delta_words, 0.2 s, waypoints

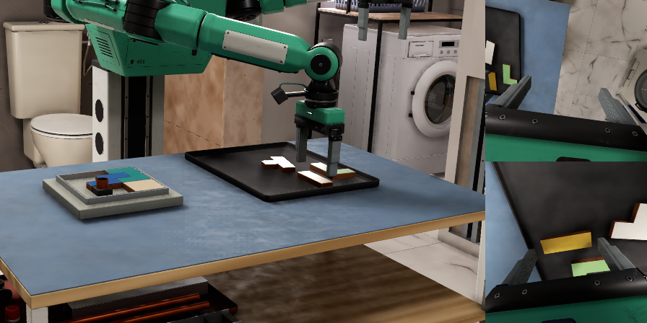R 169 430 1593, 0 100 1, -49 0 87, 100. L 335 195 1890, 0 100 0, 86 0 51, 110. Camera 476, 1 26 96, 100 -4 0

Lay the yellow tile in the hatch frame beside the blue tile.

R down 5 away 1 tipaway 0 L right 0 tipaway 0
